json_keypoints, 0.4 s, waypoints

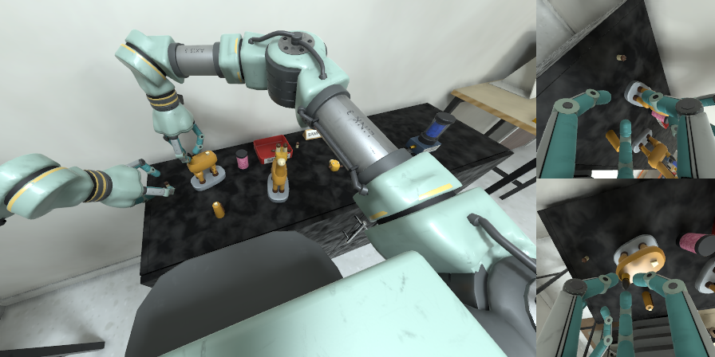R 544 67 140, 0 1 -100, -66 -75 -1, 24, tips 0 -20 146, 18 10 145, -17 10 146. L 480 163 103, 51 -34 -79, 84 -1 54, 51, tips 0 35 146, 28 -16 146, -29 -17 145. Base. Camera 99 -23 506, 60 -21 -78, -33 -95 0
{"right": {"points": [543.9, 66.8, 260.2, 559.0, 84.0, 140.3, 529.8, 50.9, 140.0], "thumb": [0.0, -20.3, 146.0], "index": [17.5, 10.2, 145.5], "middle": [-16.8, 9.9, 145.8]}, "left": {"points": [419.0, 204.0, 198.4, 509.2, 162.4, 122.5, 449.9, 162.9, 84.4], "thumb": [0.0, 34.5, 145.9], "index": [28.0, -16.0, 145.5], "middle": [-28.6, -16.6, 145.4]}, "base": [0.0, 0.0, 0.000]}

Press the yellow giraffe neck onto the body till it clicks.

{"right": {"points": [516.7, -16.9, 293.4, 577.1, 59.3, 209.7, 523.4, 0.1, 166.4], "thumb": [0.0, -43.3, 147.0], "index": [37.5, 22.2, 146.5], "middle": [-37.8, 21.9, 146.8]}, "left": {"points": [407.5, 61.6, 230.5, 455.5, 53.8, 113.9, 376.4, 50.2, 108.5], "thumb": [0.0, 37.0, 146.3], "index": [32.9, -19.1, 146.7], "middle": [-32.7, -18.9, 146.6]}, "base": [0.3, 0.2, 0.000]}
